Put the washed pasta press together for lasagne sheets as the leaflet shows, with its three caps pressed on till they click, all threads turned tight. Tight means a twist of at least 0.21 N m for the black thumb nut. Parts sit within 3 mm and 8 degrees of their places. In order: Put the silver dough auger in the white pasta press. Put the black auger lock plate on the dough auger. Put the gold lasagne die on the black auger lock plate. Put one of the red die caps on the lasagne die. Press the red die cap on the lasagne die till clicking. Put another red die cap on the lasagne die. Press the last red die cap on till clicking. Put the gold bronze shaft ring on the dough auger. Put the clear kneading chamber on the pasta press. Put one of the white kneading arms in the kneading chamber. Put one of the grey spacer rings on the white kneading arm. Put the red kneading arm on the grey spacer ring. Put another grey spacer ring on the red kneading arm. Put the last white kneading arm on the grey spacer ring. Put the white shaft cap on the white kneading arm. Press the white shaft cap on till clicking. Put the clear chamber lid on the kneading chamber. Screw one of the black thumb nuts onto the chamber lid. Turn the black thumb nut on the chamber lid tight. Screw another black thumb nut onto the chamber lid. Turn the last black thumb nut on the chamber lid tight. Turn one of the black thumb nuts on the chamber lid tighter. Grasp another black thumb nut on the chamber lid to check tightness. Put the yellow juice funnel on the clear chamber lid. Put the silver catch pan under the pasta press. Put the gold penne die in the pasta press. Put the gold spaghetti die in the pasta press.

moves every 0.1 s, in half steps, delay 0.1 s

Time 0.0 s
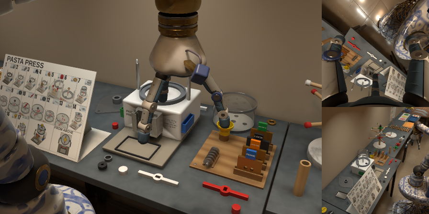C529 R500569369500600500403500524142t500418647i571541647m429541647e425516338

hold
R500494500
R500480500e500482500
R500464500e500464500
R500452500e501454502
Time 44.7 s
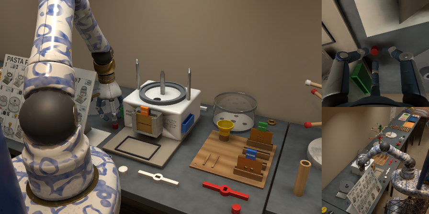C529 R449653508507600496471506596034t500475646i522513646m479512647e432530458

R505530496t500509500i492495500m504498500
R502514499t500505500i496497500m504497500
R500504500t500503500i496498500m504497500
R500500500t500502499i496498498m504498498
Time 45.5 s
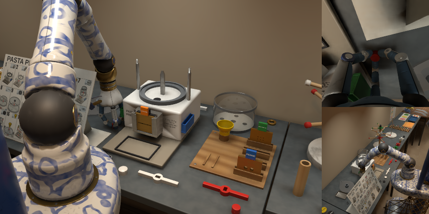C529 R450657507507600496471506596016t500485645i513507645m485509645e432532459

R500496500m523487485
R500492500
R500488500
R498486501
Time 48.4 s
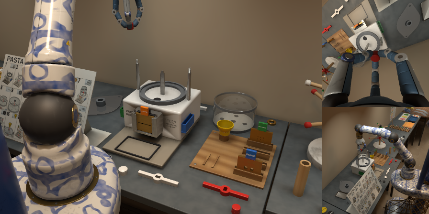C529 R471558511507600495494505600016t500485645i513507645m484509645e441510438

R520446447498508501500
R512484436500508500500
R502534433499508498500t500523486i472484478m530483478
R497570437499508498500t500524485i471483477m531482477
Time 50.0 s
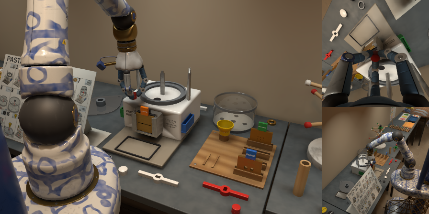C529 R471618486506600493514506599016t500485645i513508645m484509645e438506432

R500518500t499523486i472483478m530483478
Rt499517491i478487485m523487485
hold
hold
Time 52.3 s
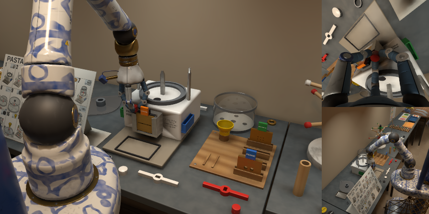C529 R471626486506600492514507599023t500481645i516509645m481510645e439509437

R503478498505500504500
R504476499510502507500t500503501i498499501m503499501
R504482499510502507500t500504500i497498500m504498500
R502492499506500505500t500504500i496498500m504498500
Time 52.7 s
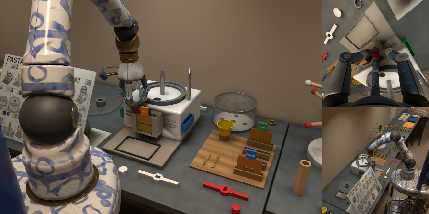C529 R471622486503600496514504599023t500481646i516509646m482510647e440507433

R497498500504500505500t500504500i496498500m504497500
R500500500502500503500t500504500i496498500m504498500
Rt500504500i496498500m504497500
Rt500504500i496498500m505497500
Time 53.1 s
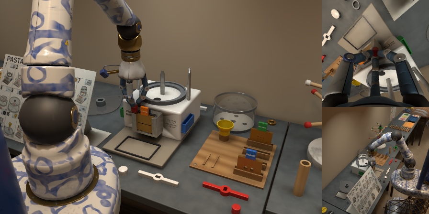C529 R471621486500600500514500599011t500487646i511507646m487507647e442506431

Rt500504500i496497500m505497500
Rt500504500i496497500m505497500
Rt500504500i496497500m505497500
Rt500504500i496498500m505498500
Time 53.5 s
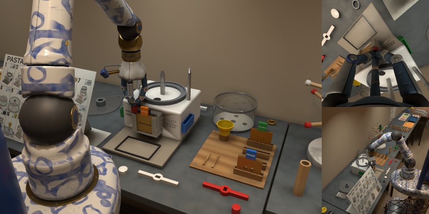C529 R471621486500600500514500599001t500492647i507504647m492504647e442506431

Rt500504498i494497497m506497497
R500504500503500500500t500505498i493496496m507496496
R499510498503498500500
R499516498t500505498
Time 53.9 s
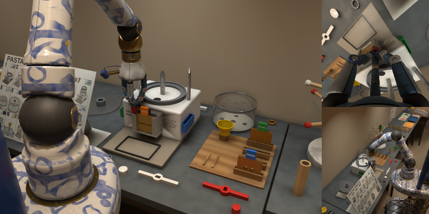C529 R471622486500600501514499599000t500493647i506504647m494504647e442506431

R497522500
R497530500t500510495i488493493m512493493
R497536500t500520488i475486481m525486481
Rt500529479i466480467m534480467
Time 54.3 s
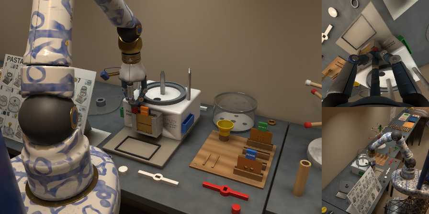C529 R471623485500600502513498599000t500494647i506504647m494503647e442506432

Ri466480467m534480467
R498522501
R498510501
R498498501
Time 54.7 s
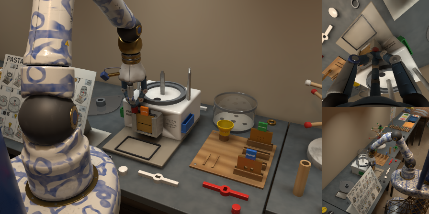C529 R471623485500600501513499599000t500495646i505503646m495503646e442506432

R500490500498502501500
R500488500
hold
hold
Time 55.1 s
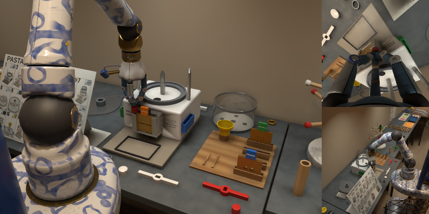C529 R471621485500600500514500599000t500495646i505503646m495503646e442506431

hold
R500506500
R500512500502498499500
R500520500t500525482i469481471m531482471
R500524500t500519488i475485480m525486480
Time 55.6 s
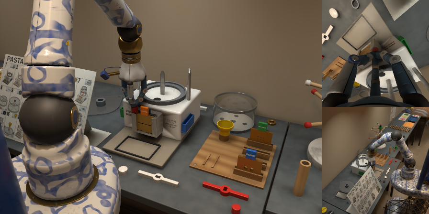C529 R471623486500600501513499599000t500495646i505503646m495503646e442506432

R499532498t500520487i474485479m526486479
R500542500498500501500t500527480i467481468m533481468
R500544500
R500540500t500527481i466480469m534480469
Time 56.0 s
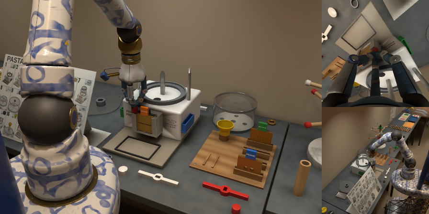C529 R471623486500600502513498599000t500495645i505503645m495503645e442506432

R498526501
R500510500
R500498500
R500490500498502501500i466480468m534481468
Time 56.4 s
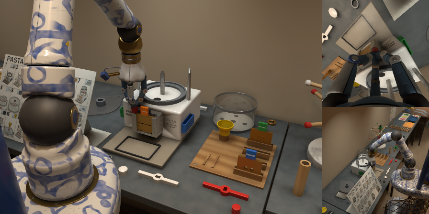C529 R471623486500600501513499599000t500494646i505503646m495503646e442506432

R500488500t500528480i466480467
hold
hold
hold
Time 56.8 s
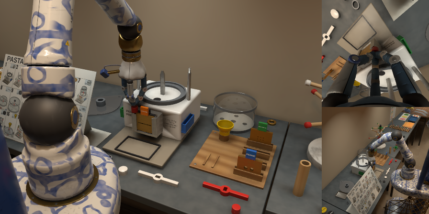C529 R471621486499600500514500599000t500495646i505503646m495503646e442506431

R502490496t500527481i467480468m533481468
R509480488500498500500t500517488i477486479m524486479
R525474471500494500500t500496497i499499494m501499494
R544478452500488500500t500482500i516510500m484509500
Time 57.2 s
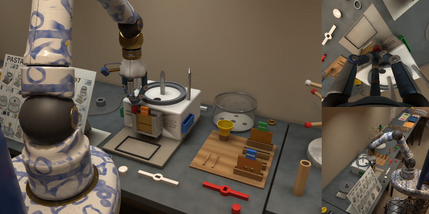C529 R474618483500600500512500599000t500492645i505503645m494502645e443504428

R561490431500480500500t500480501i518511501m482511501
R568504421500474500500t500485502m485509503
R571514416499470498500
R571518416499470498500
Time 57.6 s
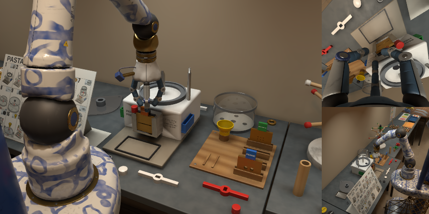C529 R485617469499600501498499600035t500474646i522513646m478512646e447501422

R569522415500470500500
R569524415500468500500
R569524415499468498500t500501500i499499500m501500500
R569526415499470498500
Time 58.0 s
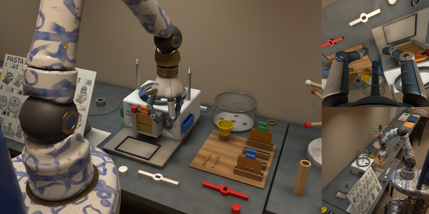C529 R500622451499600501475499597038t500473646i523514646m477513647e454501417

R569528415499470498500
R567528416500468500500
R567530416500468500500e551516491
R567530416500468497500
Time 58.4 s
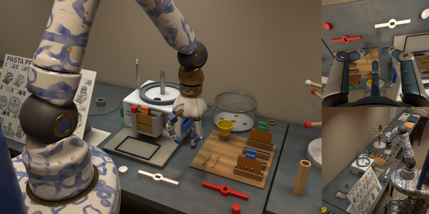C529 R516629431499600500452499588036t500474646i522513646m478513646e467504414

R567532419500470497500
R567534416499470498500
R565536418499470498500
R562538420499470498500
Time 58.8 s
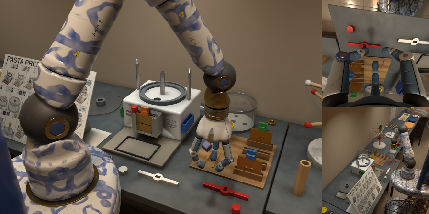C529 R528635416499600500436499577035t500474646i522513646m478513646e477508411

R557540426500480497500
R547540439502490499500
R530532460
R519524478499500498500
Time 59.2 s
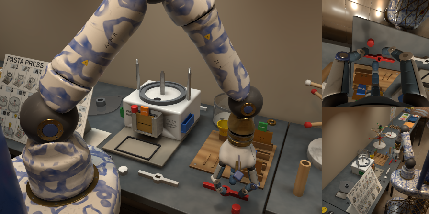C529 R539643401499600501426499568035t500474646i522513646m478513646e490515404

R508512491
hold
hold
hold
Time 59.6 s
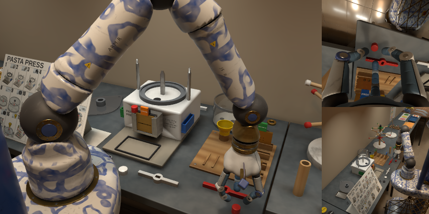C529 R541646399500600500427500568035t500474646i522513646m478513646e493517402

R500510500
R502522499
R503538498
R502546496t500502500i498499500m502499500
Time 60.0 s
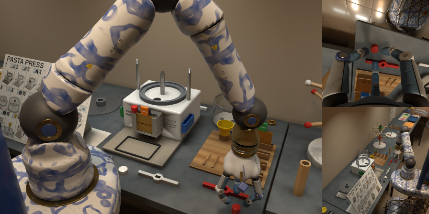C529 R541649399500600500427500568035t500474646i522513646m478513646e494519402

R500542497t500508500i494496500m504498500
R500530500t500509500i492495500m504498500
R500516500t500504500i496498500m504498500
Rt500503500i496498500m504498500
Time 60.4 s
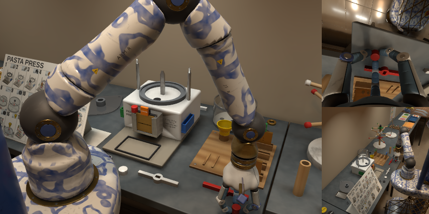C529 R541657399500600500427500568022t500482646i516509646m482511647e500524402

Rm504498500
Rt500504498i494497497m506497497
Rt500514493i482490489m518489489
Rt500523487i472484479m528484479
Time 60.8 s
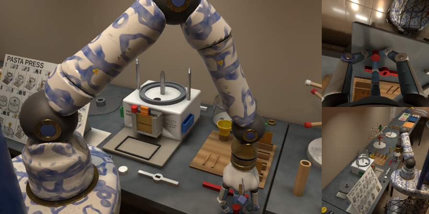C529 R541657399500600500427500568019t500483646i514508646m484509646e500524402

Rt500524485i470483477m530483477
Rt500525484i470483476m531483476
R500494500t500524485m531482476
R500490500t500524485i469483475m531481475
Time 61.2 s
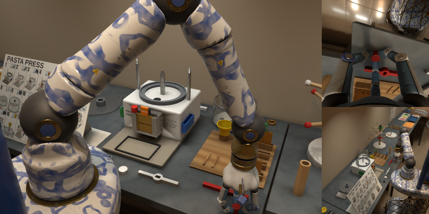C529 R541657399500600500427500568016t500485645i513507645m485509645e500524402

R500486500
R500486500
hold
hold
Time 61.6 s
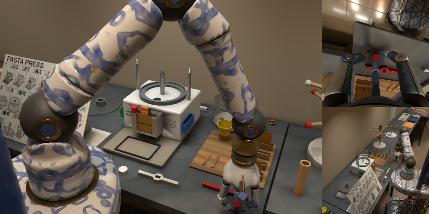C529 R541654399500600500427500568016t500485645i513508645m485509645e498522402

hold
R500490503
R496478508500498500500
R483464523500494500500
R470458543500492500500
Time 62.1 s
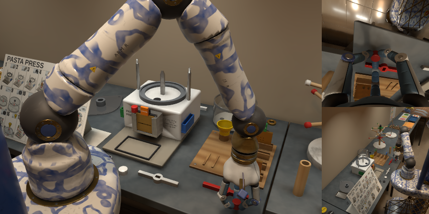C529 R541651400500600500426500567016t500485645i513508645m485509645e495519403

R457454563500490500500e450462533
R448456574501488502500e443462538
R445456582501486502500
R444460582501486502500
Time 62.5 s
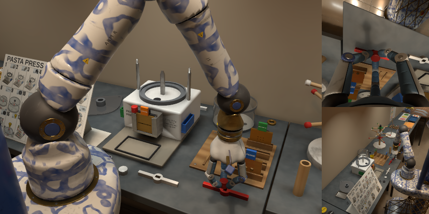C529 R531642414500600500421500561016t500485645i513508645m485509645e483511410

R445462582501486502500
R443464584501486502500
R442464582501486502500
R443464584500486500500
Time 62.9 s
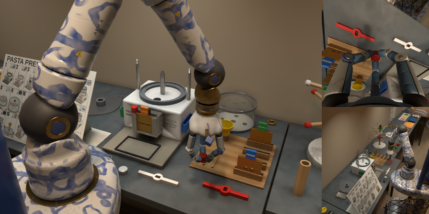C529 R520634431500600501415499553016t500485645i513508645m485509645e471506414

R443464584500486500500
R443466584501486502500
R443468584501486502500
R444468585501486502500
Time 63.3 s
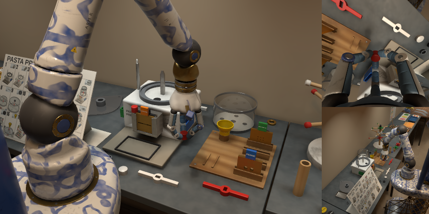C529 R508626449500600501410500544016t500485645i513508645m485509645e462503417

R443470586501486502500
R443472584501486502500
R450478576501488502500
R457486565503490500500
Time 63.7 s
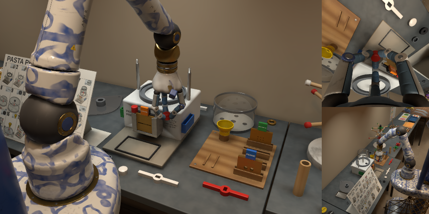C529 R497621465500600501407499536016t500485645i513508645m485509645e458503419

R469498546
R481506527500496500500
hold
R498502504
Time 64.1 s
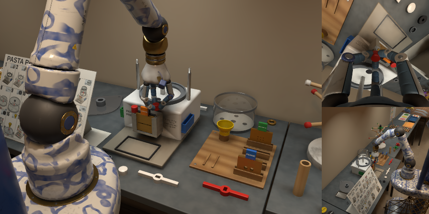C529 R490620475500600502405499531016t500485645i513508645m485509645e456504423

hold
R500500500501500502500
hold
hold
